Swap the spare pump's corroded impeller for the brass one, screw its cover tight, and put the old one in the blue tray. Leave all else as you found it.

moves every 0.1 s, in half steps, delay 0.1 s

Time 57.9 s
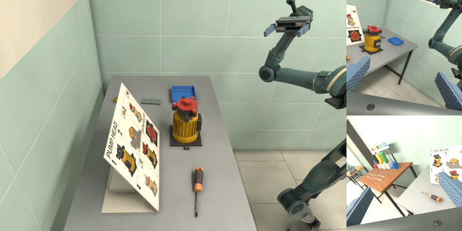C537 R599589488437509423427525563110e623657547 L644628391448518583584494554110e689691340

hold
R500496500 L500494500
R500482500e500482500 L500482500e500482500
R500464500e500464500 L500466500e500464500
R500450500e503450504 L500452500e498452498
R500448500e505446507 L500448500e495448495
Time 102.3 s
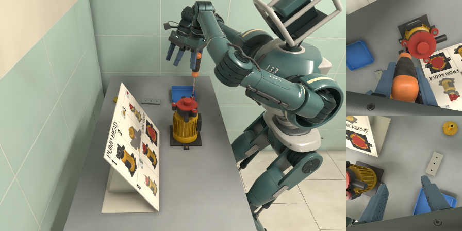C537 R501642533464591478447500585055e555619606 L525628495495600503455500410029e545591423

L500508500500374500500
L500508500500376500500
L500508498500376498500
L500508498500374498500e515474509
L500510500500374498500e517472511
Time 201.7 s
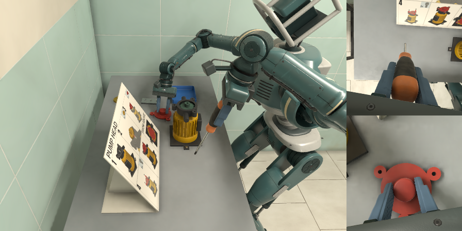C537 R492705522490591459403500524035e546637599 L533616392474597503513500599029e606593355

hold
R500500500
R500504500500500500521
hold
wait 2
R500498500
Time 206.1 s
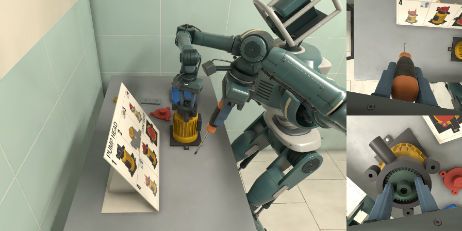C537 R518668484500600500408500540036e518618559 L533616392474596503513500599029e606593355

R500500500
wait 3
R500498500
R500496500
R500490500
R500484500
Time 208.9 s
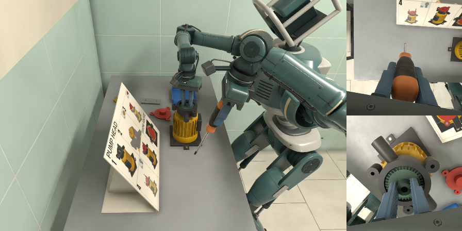C537 R518666484502600500408502540021e518618559 L533616392474597503513500599029e606593355

R500488500502500504500
R500488500495500488500
R500488500490500479500
R500486500491500481500
R500488500498500498500
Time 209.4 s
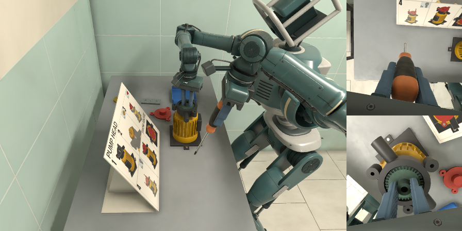C537 R518666484505600498408505540021e518619560 L533616392474597503513500599029e606593355

R500488500505500512500
R500488500508500521500
R500488500509500519500
R500486500502500504500
R500486500495500490500
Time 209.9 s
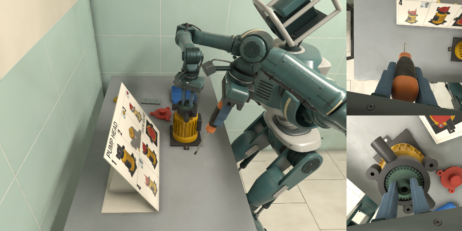C537 R518665483495600502408495540021e517616557 L533617392474597503513500599029e606593355

R500486502491500481500
R500486500491500481500
R500486500498500496500
R500486500505500512500e500474494
R500486500508500521500e499470486
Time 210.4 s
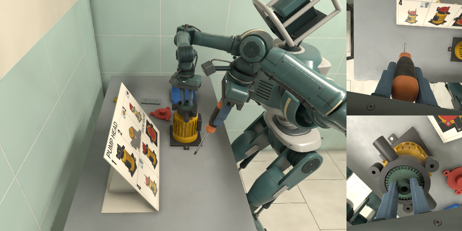C537 R518665484504600499408504539021e518617559 L533617392474597503513500599029e606593355

R500486500509500519500
R500486500502500504500
R500486500495500490500
R500486500491500481500
R500486500491500483500
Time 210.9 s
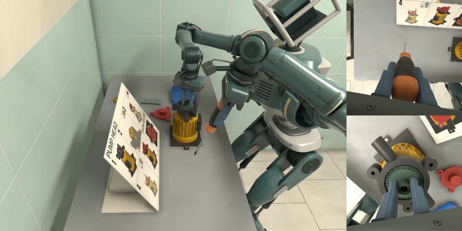C537 R518665484501600500408501539021e518617559 L533616392474597503513500599029e606593355

R500486500498500496500
R500486500505500512500
R500486500508500521500
R500488500509502519500
R500490500502502504500
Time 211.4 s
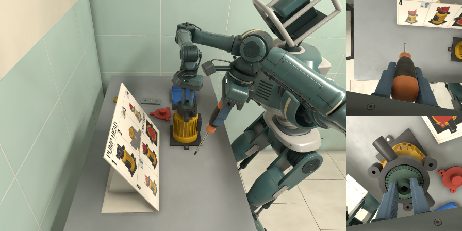C537 R518664484498600501408498539021e518616558 L533616392474597503513500599029e606593355

R500494500495500490500
R500494500492500479500
R500494502491500481500
R502500502498500496500
R502502502505500512500
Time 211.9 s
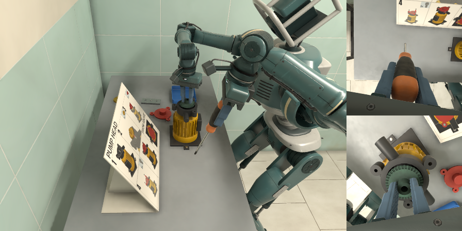C537 R518662484506600497409507540021e518617560 L533617392474596503513500599029e606593355

R502500500510500521500
R500498500509500519500
R500498500502500502500
R500498500495500488500
R500498500495500488500
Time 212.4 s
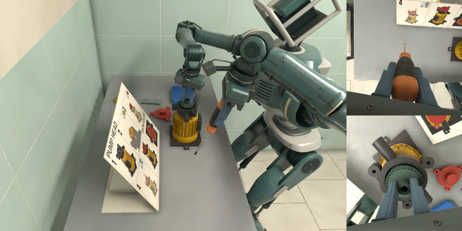C537 R518662484495600502408494540021e518614557 L533617392474596503513500599029e606593355

hold
hold
R500488500
R500478502
R501468512
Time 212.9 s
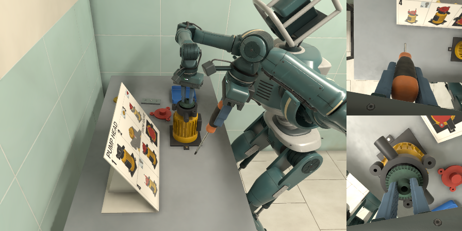C537 R518662484500600500408500540021e518615558 L533617392474597503513500599029e606593355

R502462528
R499468560
R501478590
R501490610e548504602
R501494614500504500500e560506605
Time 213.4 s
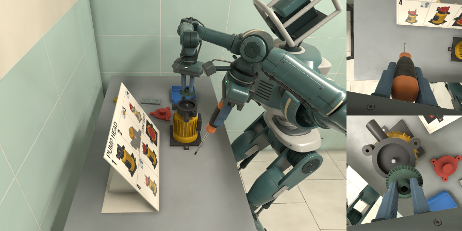C537 R518654498500600500408500540021e525613575 L533616392474596503513500599029e606593355

R501504610500514502500e567514597
R500516600500524502500e569518588
R501528590500538504500
R502536582500548504500
R502538578500552504500
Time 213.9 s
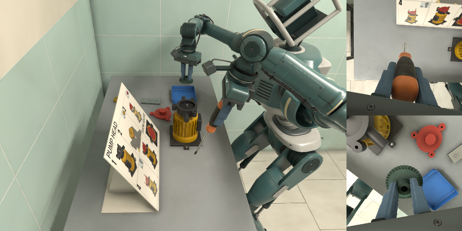C537 R519658525498600499419499559021e544618598 L533616392474596503513500599029e606593355

R500538578498554504500
R500540578498554506500
R502540578498554506500
R502538578498554506500
R500538578498552504500
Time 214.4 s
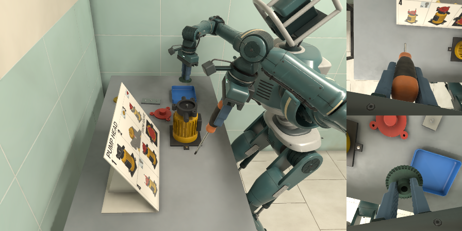C537 R519667544493600498453498588021e562622609 L533616392474597503513500599029e606593355

R500540576498552504500
R500542572498550504500
R501550558500540504500
R501560540500526504500
R500562520500514502500
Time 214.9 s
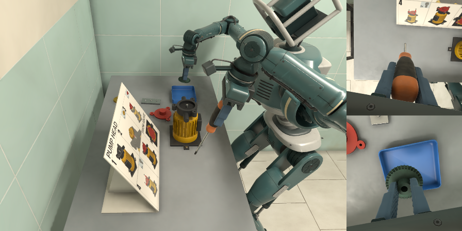C537 R519681565489599500498500600021e582623615 L533616392474596503513500599029e606593355

R500554506
R498534500
R500514500
R500502500
hold
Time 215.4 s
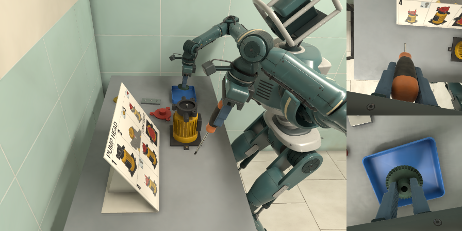C537 R519691566488599501502500600021e582623615 L533616392474597503513500599029e606593355

hold
R500506498
R500518498
R500532500
R500542500
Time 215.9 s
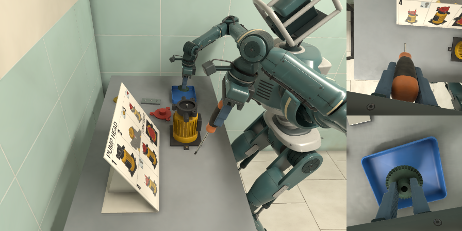C537 R519694566488599501502500600021e581623614 L533616392474596503513500599029e606593355

R500542500
R500536500
R500528500
R502524500
R500514500
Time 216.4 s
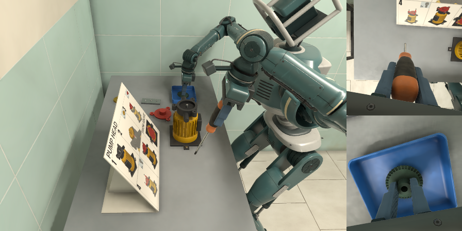C537 R519704566488599500502500600021e578624614 L533616392474596503513500599029e606593355

R500506500
R500504500
hold
hold
hold
